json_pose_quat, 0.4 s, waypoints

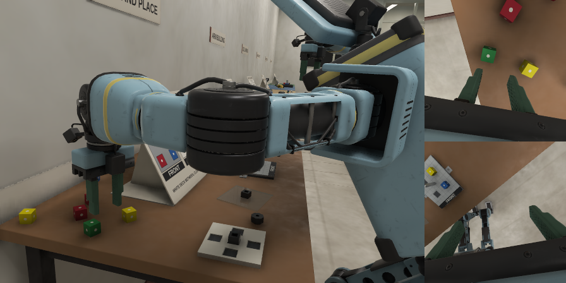R 393 -286 331, 0 0 -100, 0 -100 0, 110. L 432 566 69, 1 0 -100, 7 -100 0, 43. Base. Camera -92 866 352, 62 -75 -24, -76 -65 5
{"right": {"position": [0.393, -0.286, 0.331], "rotation": [0.002, -1.000, 0.000, 0.000], "gripper": 0.110}, "left": {"position": [0.432, 0.566, 0.069], "rotation": [0.001, -0.999, -0.035, -0.006], "gripper": 0.043}, "base": [0.000, 0.000, 0.000]}

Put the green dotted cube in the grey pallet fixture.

{"left": {"position": [0.447, 0.585, 0.058], "rotation": [0.006, -1.000, -0.031, -0.003]}}
